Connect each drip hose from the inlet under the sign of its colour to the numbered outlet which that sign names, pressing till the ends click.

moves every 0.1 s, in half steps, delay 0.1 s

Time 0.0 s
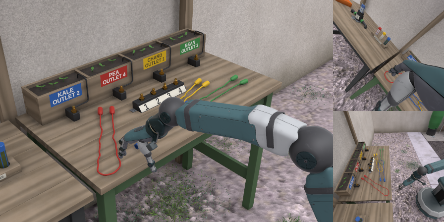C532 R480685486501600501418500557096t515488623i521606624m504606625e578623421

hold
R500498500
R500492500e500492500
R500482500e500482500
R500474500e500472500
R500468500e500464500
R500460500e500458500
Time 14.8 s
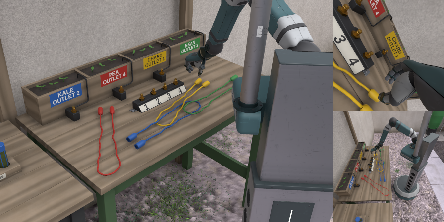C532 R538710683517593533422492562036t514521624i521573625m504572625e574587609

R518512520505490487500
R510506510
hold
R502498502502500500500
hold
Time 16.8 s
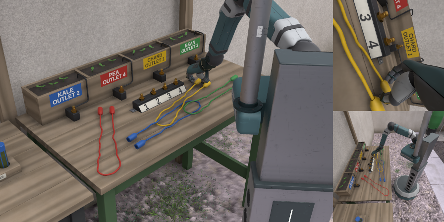C532 R541723684523588541415498553036t515521624i521573625m504572625e573597614

R495502503t501499500
R489500506
R491502504t500499500
R498502502500500500500
R500502502
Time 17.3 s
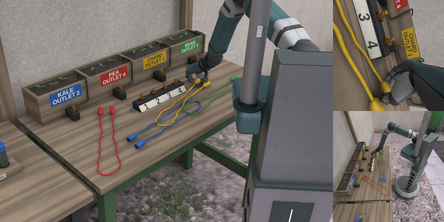C532 R540724685523588541415498553036t516521624i521573625m504572625e572598614

Rt500504500i500495500m500495500
hold
Rt500504500i500495500m500495500
Rt500504500i500494500m500495500
Ri500494500m500495500
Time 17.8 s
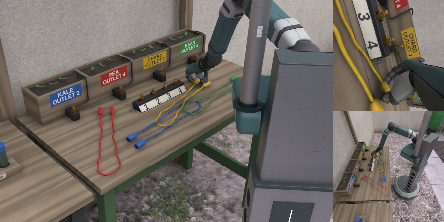C532 R539724685523588541415498553029t516524624i521569626m504567625e572598614

Rt499503500i500494500m500495500
Rt499504500i501493500m500495500
Ri501493499m500495500
Rt500499500i500492499m500500499
Rt501508498i500493498m500497498
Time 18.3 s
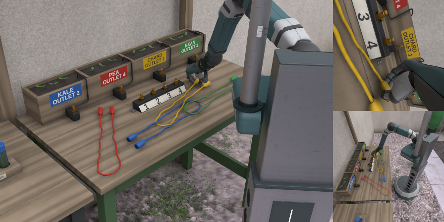C532 R539723685523588541415497553019t515527625i521562626m504561626e572598614

Rt503526491i499484494m500492496
Rt505540482i499475488m500487494
Rt505543479i498472486m500486494
Ri499471486m501486494
Rt504538482i500473487m501488495
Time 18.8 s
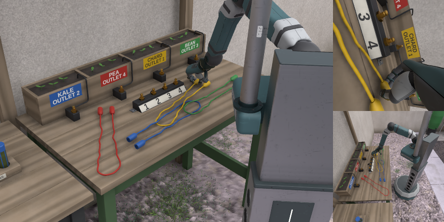C532 R539724685523588541415498553015t515530624i519560626m503559624e572598614

Rt505541479i499471485m501486493
hold
R500498498
R495480493500498500500
R489458485500498502500t504539481i499473487m502487494
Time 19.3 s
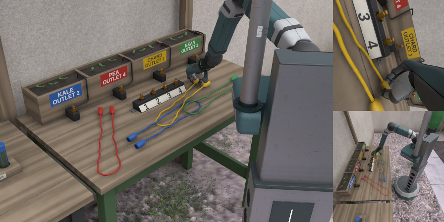C532 R539724685523588541415498553015t516530624i520560626m502559624e572598614

R474440470497506512500t503533486i500477490m502489496
R458434460493514525500t502530488i499479491m502490496
R444442457490522535500
R438454456487526542500i503478491
R436464453484528546500t501533486i502477490
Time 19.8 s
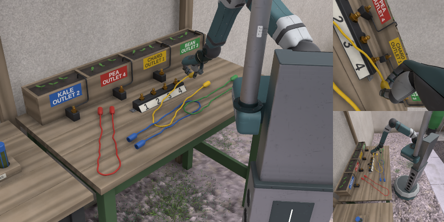C532 R530709677512593536421487560015t516529624i518561626m503558625e571586607

R436470453482528545500t502537483i502474488m501489495
R436474455482526547500t503540480i503471486m501488494
R438478456482524547500t503542479i503470485m501487494
R438480456480524547500
R438482454478522546500i498472486m501486493
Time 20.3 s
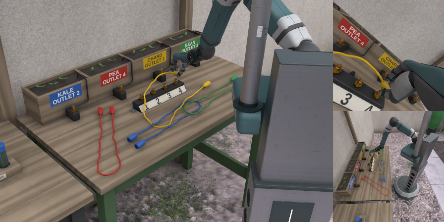C532 R512701664478595521449470580015t516529624i521560626m503559625e566581600

R436484453476520546500
R436488453473520547500
R438492456473518547500
R438494456472516545500
R440498456470514545500
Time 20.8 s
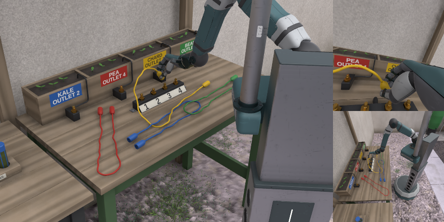C532 R495697652442581508478475594015t514529624i523559626m503559625e559583596

R442502457470514543500t503536483i497477489m502487494
R451504463474510535500t503535485i497478490m502488494
R459504471480508528500t503531488i497481492m501489495
R472504480485506521500
R483502486489504514500
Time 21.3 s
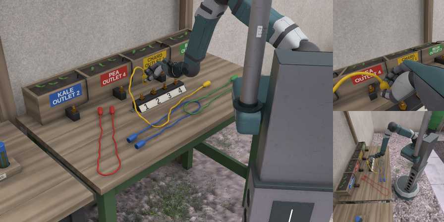C532 R480697641418557499495494600015t513529624i523559626m505560625e551589592

R492500492
hold
hold
R501502488498498500500
R499506475497496497500
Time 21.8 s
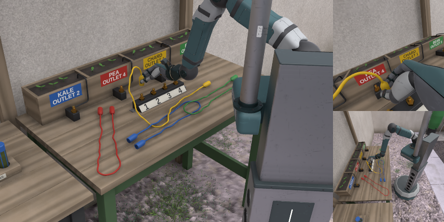C532 R477697639414552498496499600016t513529624i519560626m504560625e549591592

R498512471495496495500
R499516475495496495500
R499518484
R499518494
R500516498
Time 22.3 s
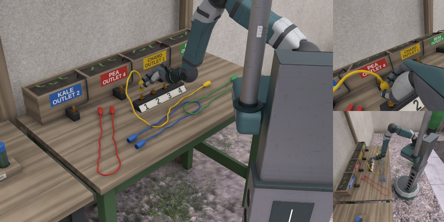C532 R477700633416554493494502600016t513529624i519560626m504560625e548591590

R502516500
R500514500
R500514500
R500514500
R502514500
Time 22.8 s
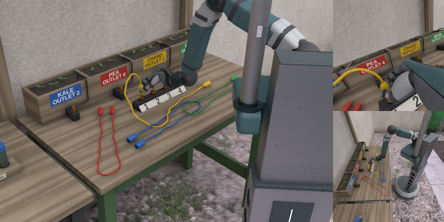C532 R477704633416554493494502600016t513529624i519560626m504560625e547594591

hold
hold
Rt504536485i501477490m501488495
Rt505539481i501475488m501487494
R500504498t506543478i499472486m501485493
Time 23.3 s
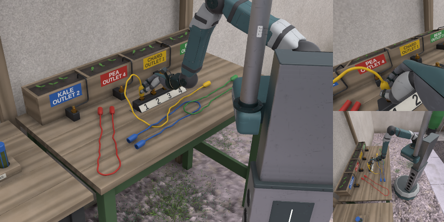C532 R477706633416554493494502600015t514529624i520560626m504559625e546596591

R501510496496500499500i496474487
R500518492494502499500
R501524488492502498500
R501530486492500498500
R500528482492500498500
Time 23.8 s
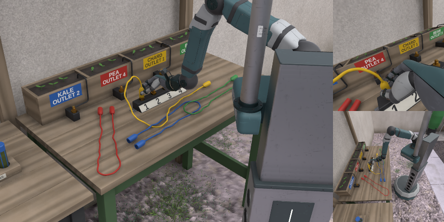C532 R477708633416554493495505600015t514530624i522560626m503561625e546597592

R501534478490500498500t506540479i497471485m501484492
R499542475489500495500
R500544473489500495500
R500540473
R499538477
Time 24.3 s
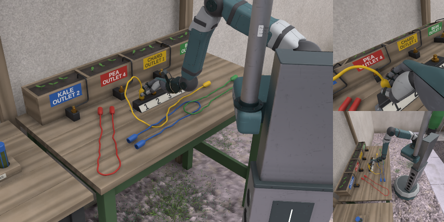C532 R477710632415552492496510599015t515535622i523564626m504566626e545599592

R499528485
R497520495493500494500
R498512502493502494500
R497506505
R497506505495502497500
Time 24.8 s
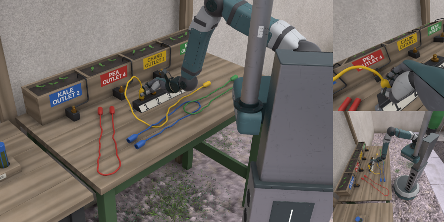C532 R477710632415553492497511599015t515534623i523563626m503565626e545598592

hold
hold
R500502502500500500500t507539480i497471486m502483493 B500500500
hold
hold
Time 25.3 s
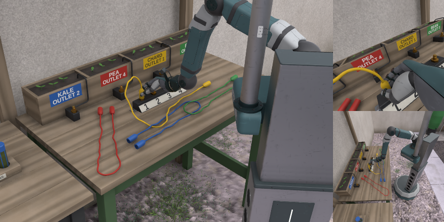C532 R477710633416553492497512599015t513532623i522561626m504563625e545597592

hold
R500500500
hold
Rt508540479
hold
Rt507538481i496473487m500484493
Rt503520493i498486495m499492497
Rt499500500i500501500m499500500
Rt500498500i500502500m500502500
